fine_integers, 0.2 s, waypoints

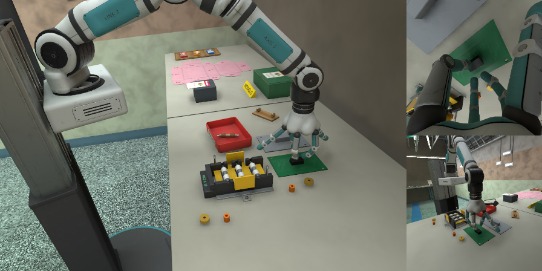R 609 -345 48, 0 0 -100, -35 -94 0, 29, tips 0 -23 146, 110 -36 131, 13 18 145, -13 18 145, -112 -37 130. Base. Camera 63 -825 555, 36 77 -52, 88 -47 -9
60900,-34545,4838,30869,-5595,19,2858,0,-2323,14557,11046,-3603,13133,1268,1778,14536,-1291,1756,14538,-11230,-3652,12971,0,0,0

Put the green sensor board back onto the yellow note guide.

60897,-34560,4881,30870,-5581,31,3370,0,-2516,14647,11246,-3656,12843,1427,2035,14634,-1514,2033,14642,-11367,-3699,12839,-4,17,1
